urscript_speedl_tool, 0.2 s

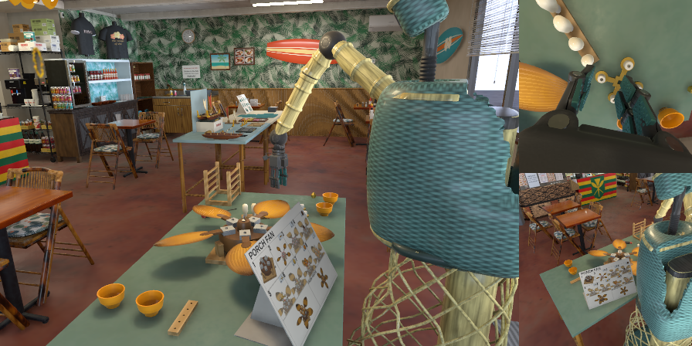R 86 562 1778, 0 100 -1, 67 0 74, 46. Base. Camera 1491, -1 27 96, 100 2 0

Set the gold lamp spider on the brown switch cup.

speedl(in_tool([0.071, 0.186, 0.167, 0.02, 0.03, 0.04]), a=5)
rq_move(150)
set_base([0.000, 0.000, 0.00])
